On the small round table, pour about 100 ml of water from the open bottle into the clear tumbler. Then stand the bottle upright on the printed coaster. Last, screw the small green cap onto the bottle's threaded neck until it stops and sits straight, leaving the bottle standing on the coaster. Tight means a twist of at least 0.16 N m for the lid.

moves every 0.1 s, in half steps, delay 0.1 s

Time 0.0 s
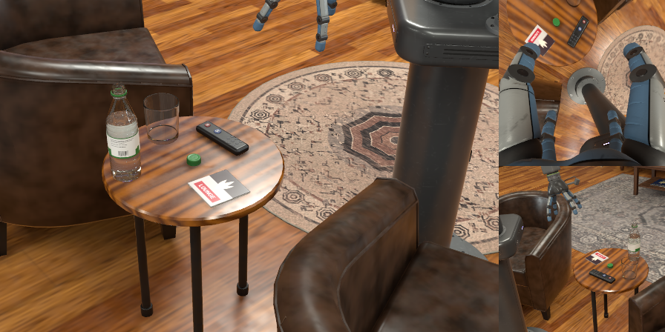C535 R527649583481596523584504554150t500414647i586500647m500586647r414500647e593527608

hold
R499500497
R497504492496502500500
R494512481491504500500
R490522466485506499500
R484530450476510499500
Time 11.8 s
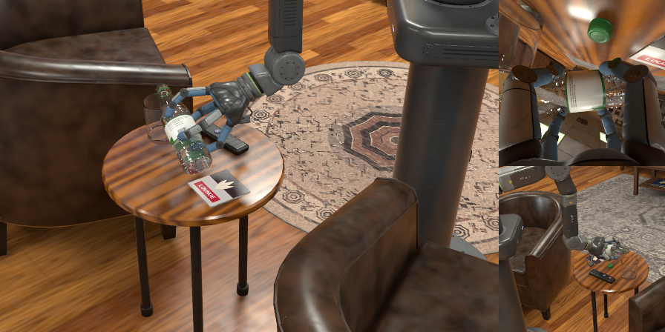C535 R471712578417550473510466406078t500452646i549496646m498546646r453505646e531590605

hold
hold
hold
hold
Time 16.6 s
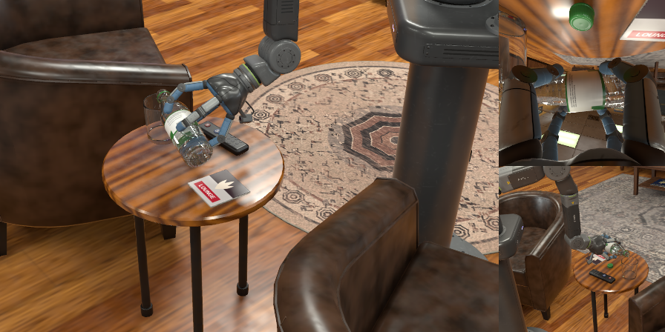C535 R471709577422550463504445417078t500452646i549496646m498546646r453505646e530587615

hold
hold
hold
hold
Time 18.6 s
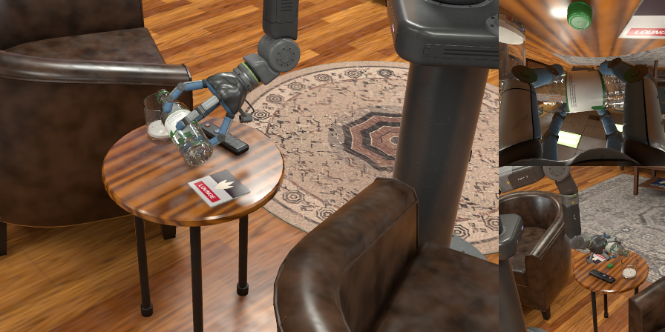C535 R471708577422551463503444417078t500452646i549496646m498546646r453505646e531587615

hold
hold
hold
hold
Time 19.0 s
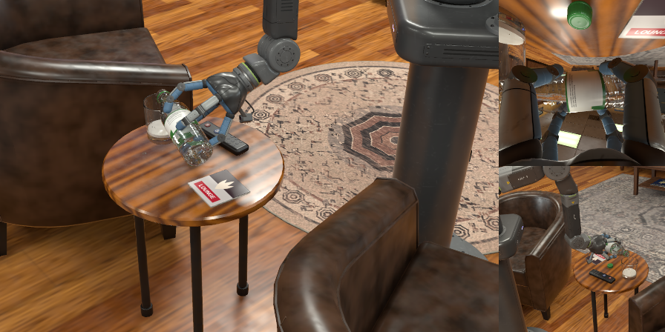C535 R471708577422551463503444417078t500452646i549496646m498546646r453505646e531587615

hold
hold
hold
hold
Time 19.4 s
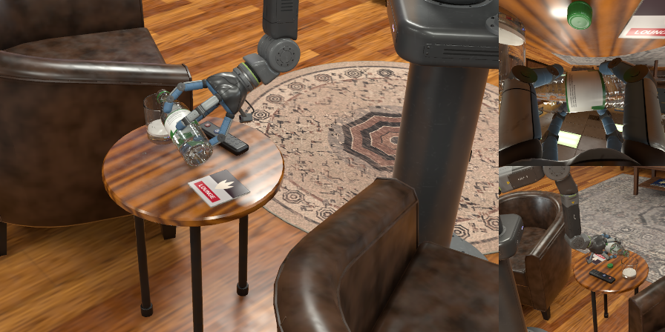C535 R471708577422551463503444417078t500452646i549496646m498546646r453505646e531587615

hold
hold
hold
R500498500498500499500
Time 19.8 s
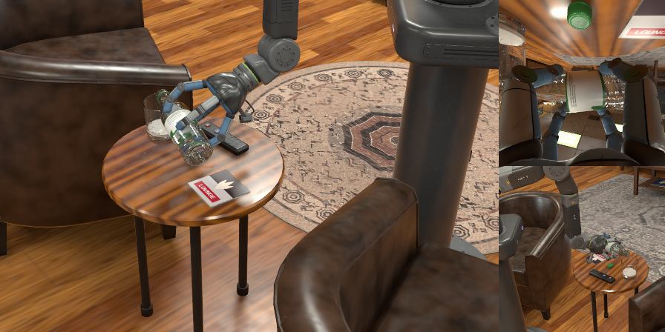C535 R471708577422551463503444417078t500452646i549496646m498546646r453505646e531587615

hold
R502496501496500498500
R502494501494500499500
R502492501492500498500
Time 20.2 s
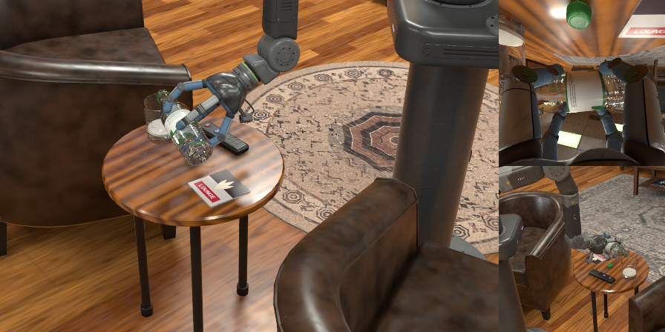C535 R472708577423551462503443418078t500452646i549496646m498546646r453505646e531587616

R502492501492500498500
hold
hold
hold
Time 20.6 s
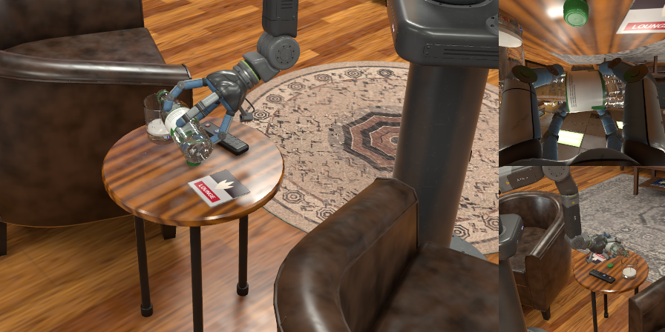C535 R472707577423550460502440420078t500452646i549496646m498546646r453505646e531586618

R500498500
hold
hold
hold
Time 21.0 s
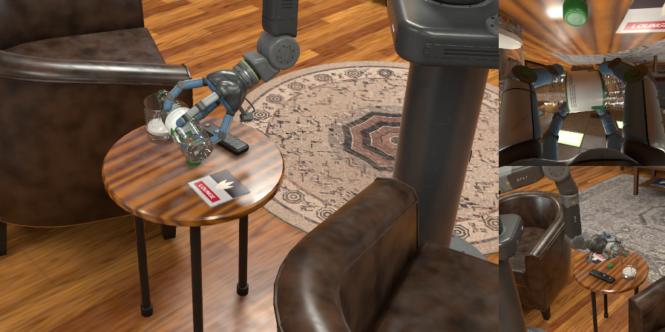C535 R472707577423550460502440420078t500452646i549496646m498546646r453505646e531586618

hold
hold
hold
hold
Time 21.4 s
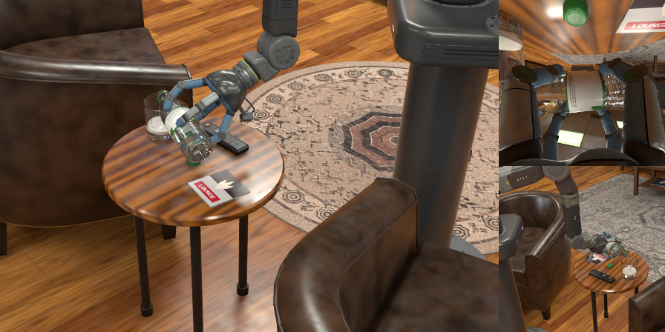C535 R472707577423550460502440420078t500452646i549496646m498546646r453505646e531586618

hold
hold
hold
hold
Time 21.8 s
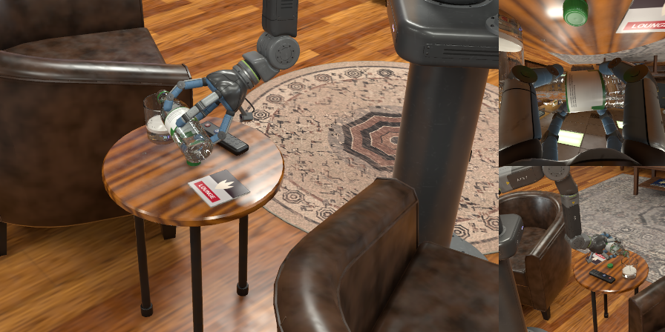C535 R472707577423550460502440420078t500452646i549496646m498546646r453505646e531586618

hold
R500500500502500501500
R500506500508500502500
R500512500515500505500
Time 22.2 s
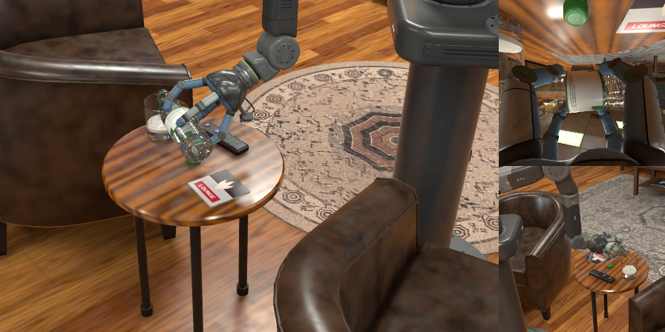C535 R472707577423550460502440420078t500452646i549496646m498546646r453505646e531586618

R500514500522500509500
R500516500525500512500
R499514502525500512500
R499512502525500512500
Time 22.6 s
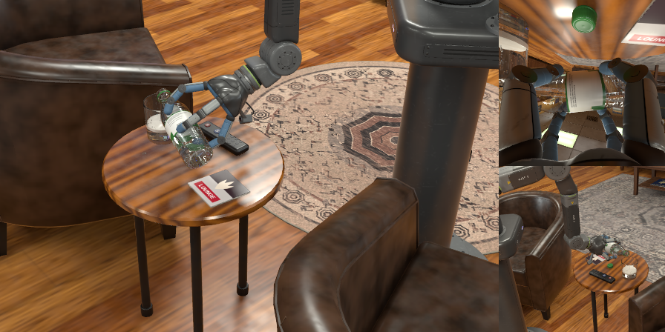C535 R472710577421550466505450414078t500452646i549496646m498546646r453505646e530588613

R499508502520500510500
R502506501514500507500
R501502503
hold
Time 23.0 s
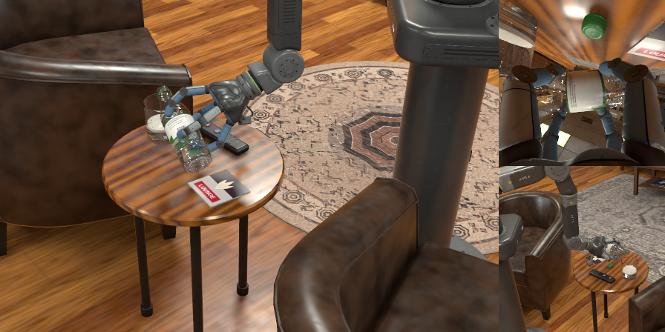C535 R471711578418550471508460409078t500452646i549496646m498546646r453505646e530590607

hold
hold
hold
hold
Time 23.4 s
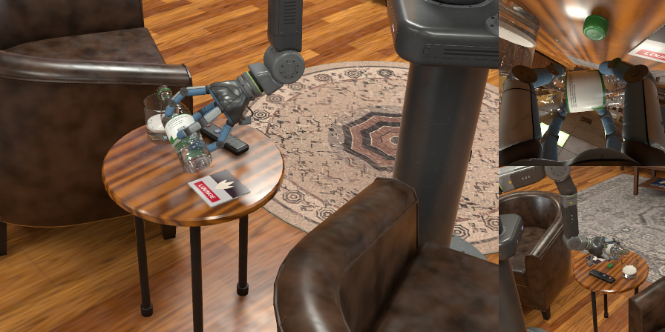C535 R471711578418549472508461408078t500452646i549496646m498546646r453505646e530590607

hold
hold
hold
R500498500498500499500
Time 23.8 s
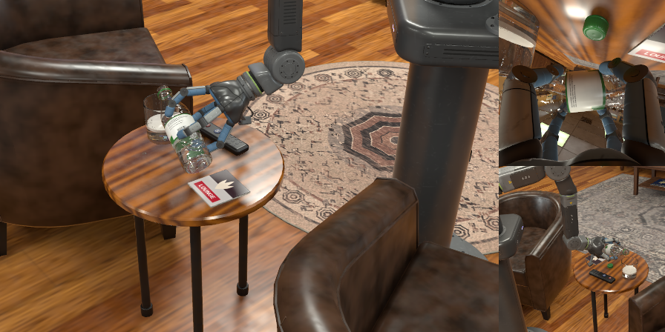C535 R471711578418549472508461408078t500452646i549496646m498546646r453505646e530590607

R500496500495500497500
R500494500492498494500
R499492502487498491500
R499490502484498492500
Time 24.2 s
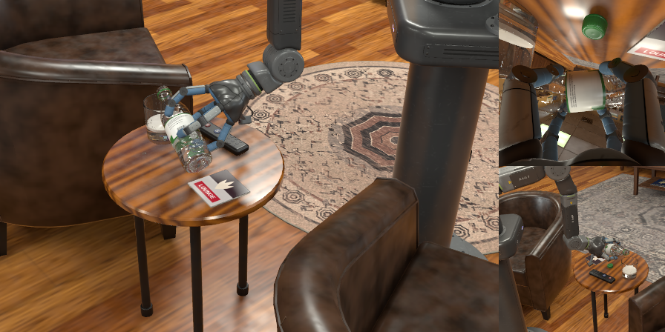C535 R471711578419550470507458409078t500452646i549496646m498546646r453505646e530589608

R500490500482500491500
R500490500480500490500
R501488498480500490500
R499486502480500490500
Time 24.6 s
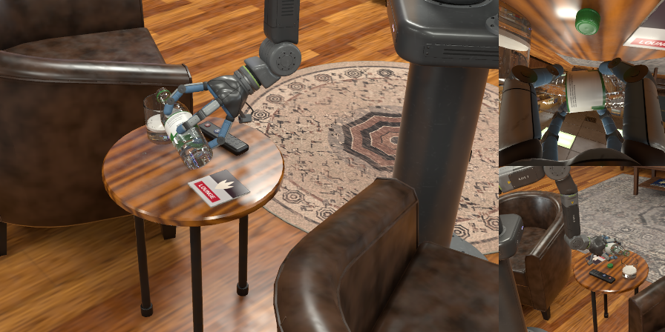C535 R471710577421551465505449414078t500452646i549496646m498546646r453505646e530588612

R500484500481500493500e503492539
R499484502485500495500
R500488500489500495500
R500492500493500496500
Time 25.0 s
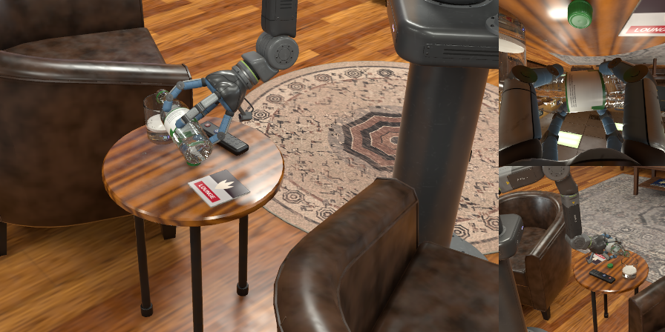C535 R471708577423551461503441419078t500452646i549496646m498546646r453505646e531586617

hold
hold
hold
hold
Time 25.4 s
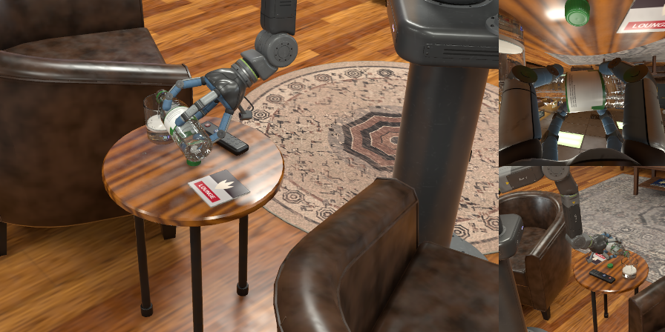C535 R471707577424551460502440420078t500452646i549496646m498546646r453505646e531586619

hold
hold
hold
hold
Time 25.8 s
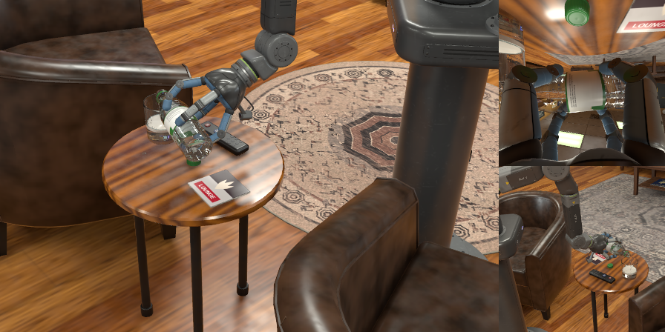C535 R471707577424551459502440420078t500452646i549496646m498546646r453505646e531586619

hold
hold
R500500500502500501500
R500502500504500502500
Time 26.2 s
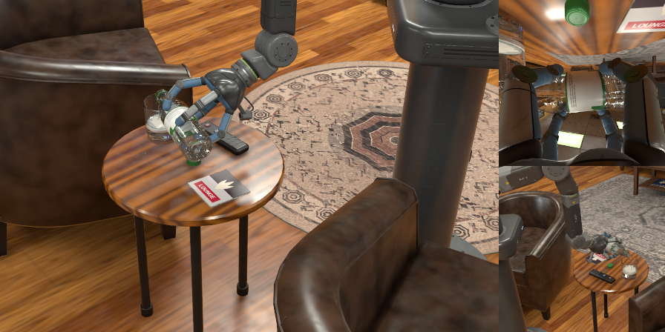C535 R471707577424551459502440420078t500452646i549496646m498546646r453505646e531586619

R503508499509498504500
R502512501516498508500
R502516501522500511500
R500516500523500511500
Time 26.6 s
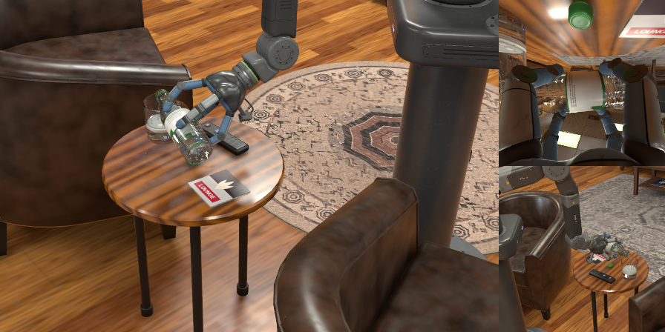C535 R471708577423551462504444417078t500452646i549496646m498546646r453505646e531587617

R500512500525500512500
R499510502525500512500
R501508503520500510500
R499506502514500507500
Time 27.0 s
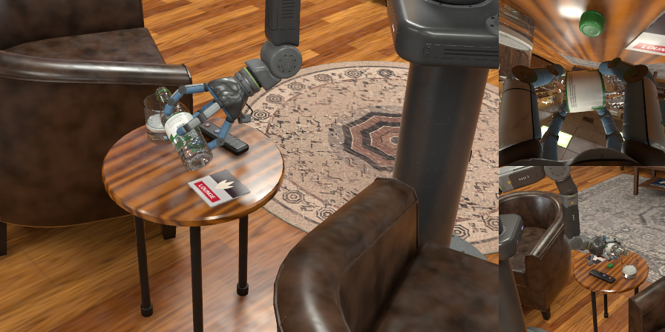C535 R471711578420550469508456410078t500452646i549496646m498546646r453505646e530589611

hold
hold
hold
hold
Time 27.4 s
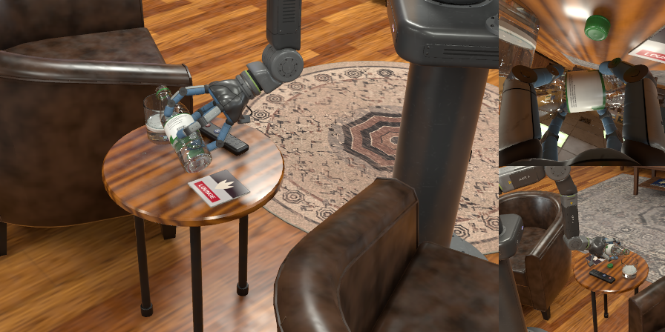C535 R471711578418550471509461408078t500452646i549496646m498546646r453505646e530590608

hold
hold
R503496499502500501500
R504494495504500502500
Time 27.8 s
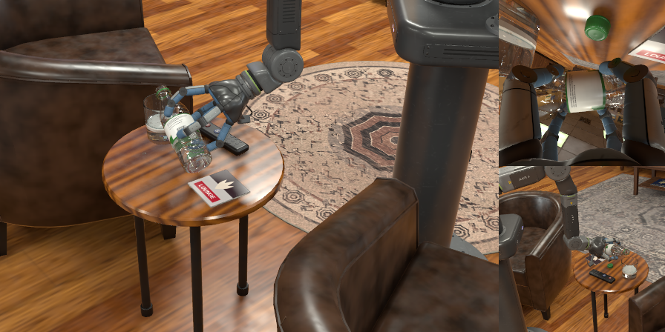C535 R471711578418550471509461408078t500452646i549496646m498546646r453505646e530590608

R512486490513502506500
R515480483522502509500
R520474477531502513500
R525472472537502516500
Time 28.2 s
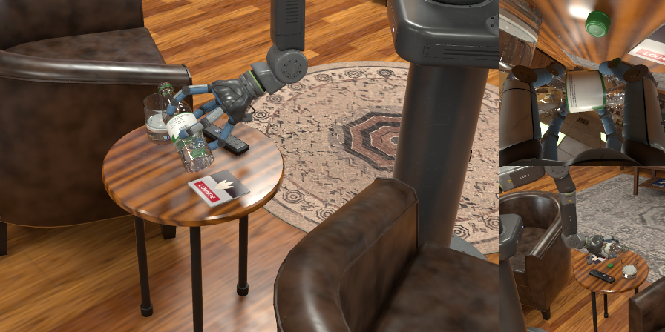C535 R473709576417549475509468406078t500452646i549496646m498546646r453505646e531588604

R526474470540504518500
R528476469542504519500
R530480470543504517500
R529484472543504517500
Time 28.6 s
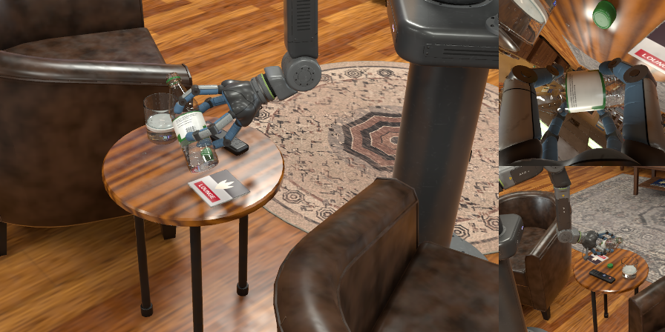C535 R476705572412545487510491401077t500452646i549496646m498546646r453505646e534586592

R528486471543504517500e525514432
R528488471542504519500
R528486471542502519500
R528484471540502518500
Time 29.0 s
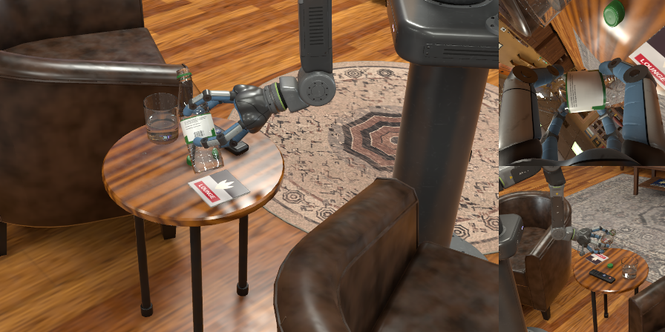C535 R481703568408538499508515401077t500452647i549496646m498546646r453505646e538588581

R527484473540502518500
R527486473542504519500
R526488470542504519500
R528492471545504518500
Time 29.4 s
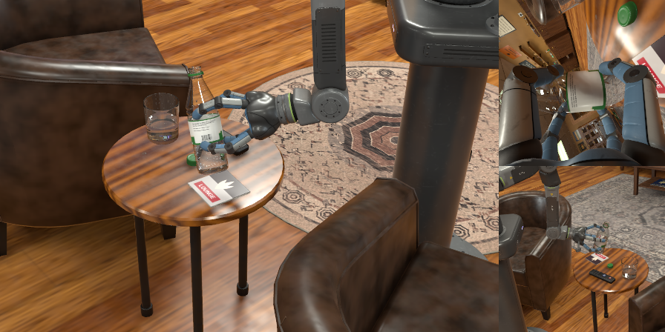C535 R485700564404528507504537407077t500453647i548496646m498546646r453506646e543591571

R528498471543504517500
R527506473541504516500
R523514476537502516500
R519524480531502513500
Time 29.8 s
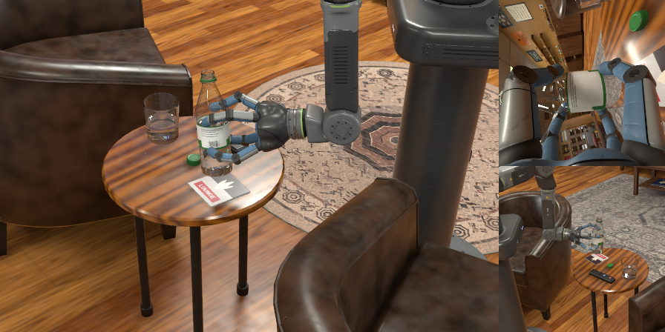C535 R489700560403517515498558419077t500453647i548496646m498546646r453506646e548598563

R513534486522500511500
R508538493513500506500e509558491
R504534495i478505495m502481496r520493496e503544499
R501524498
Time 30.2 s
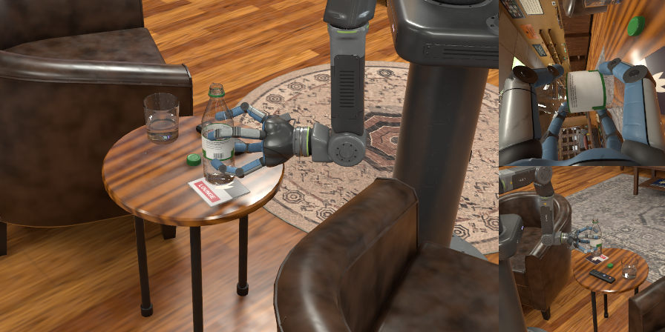C535 R491705558402510517494567426077t500453647i548496646m498546646r453506646e552607558

hold
hold
hold
hold
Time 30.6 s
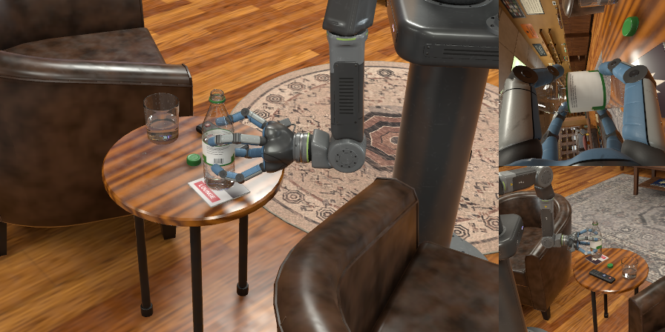C535 R491707558402509517494567426077t500453647i548497646m498546646r453505646e551611559

R500500500
R499502502502500501500
R501506503504500502500
R501508503
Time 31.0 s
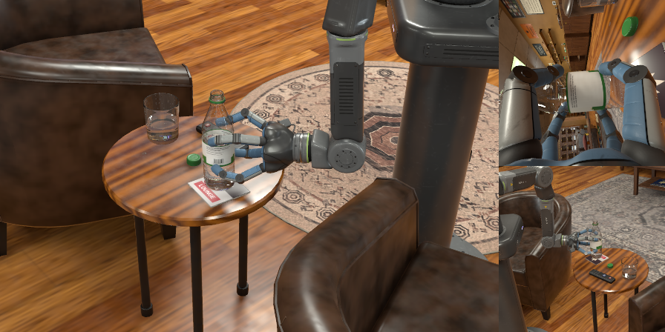C535 R491708558402509517494568427077t500453647i548497646m498546646r453505646e551611559

R499510502
R499512502503500499500
R500514500
R500512500
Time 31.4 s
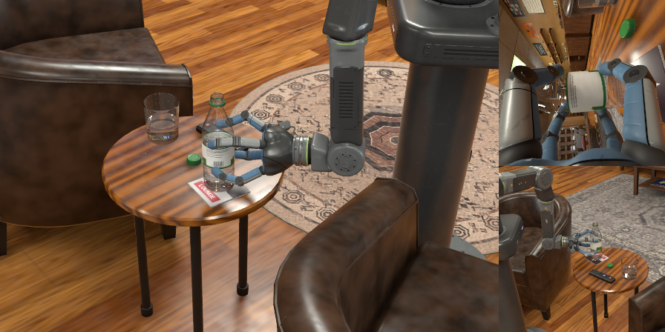C535 R491710558402509517494569428077t500453647i548497646m498546646r453505646e552613558

R500512500
R500500500
Rm505481496r521494496
hold
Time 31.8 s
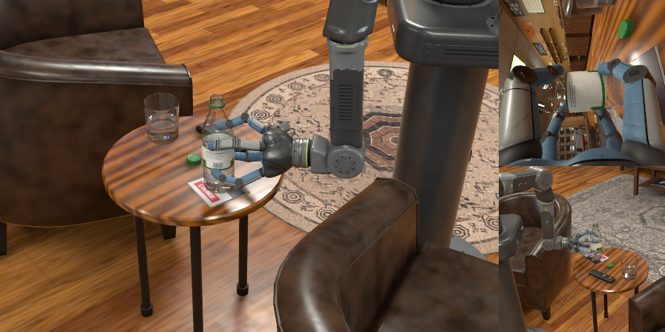C535 R491710558402508517494569428077t500452647i547496646m497546646r453504646e552614558

R500498500
hold
hold
Ri480503496m503482496r520497496
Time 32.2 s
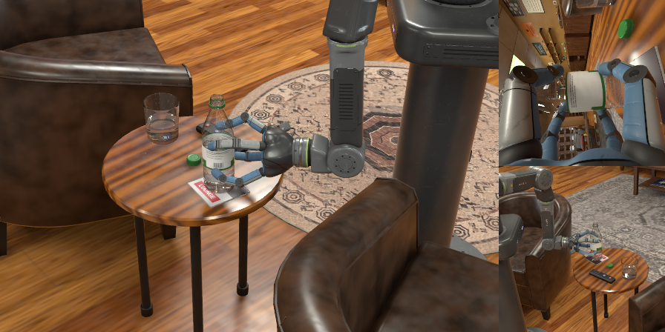C535 R491710558402509517494569428077t500453647i547497646m497546646r453505646e552614558

R500500500t500507499i490502499m502491499r510498499
Rt500499500i500500501m500500501r500499500
Ri501500500m500501500r499499500
Rt500499500i501500500m500501500r499499500
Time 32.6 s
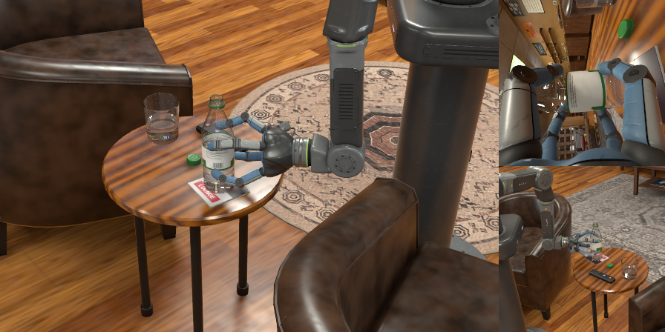C535 R491710558402509517494569428080t500451647i549496647m496548647r451506646e552614558

Rt500498500i502501499m501501499r499499500
Rt500497500i503501500m501502500r498499500
Rt500491500i509503500m503510500r491496500
Rt500484500i516504500m503517500r484495500
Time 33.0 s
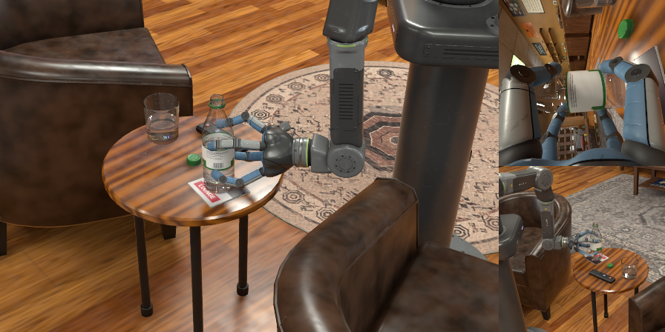C535 R491710558402509517494569428086t500448647i552496646m497550647r449505646e552614558

Rt500482499i515503500m502515500r486496500
Rt500492500i508502500
Rt500499500m501503500r497499500
Rt500503500
